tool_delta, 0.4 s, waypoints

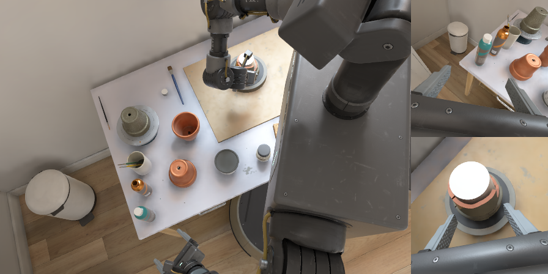R 31 1112 688, 15 81 56, 97 0 -26, 85. L -224 999 19, -62 61 49, 62 0 79, 100. Base. Camera 1212, -10 93 35, 99 11 0

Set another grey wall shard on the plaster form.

R500500500500500500470 L500500500 B500500500
